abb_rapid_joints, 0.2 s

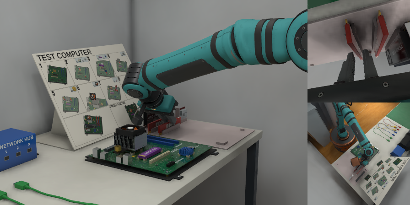R joints -16 19 90 -52 67 96, 888 70 38, 37 -64 -67, 87 50 0, 17. Camera -272 720 388, 87 -45 -22, -46 -89 -1
MoveAbsJ [-16.0,19.2,90.2,-51.6,66.8,96.1], vmax, fine, tool0;
g_MoveTo 17.3;

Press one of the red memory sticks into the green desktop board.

MoveAbsJ [-15.9,19.4,90.5,-51.8,66.4,96.4], vmax, fine, tool0;
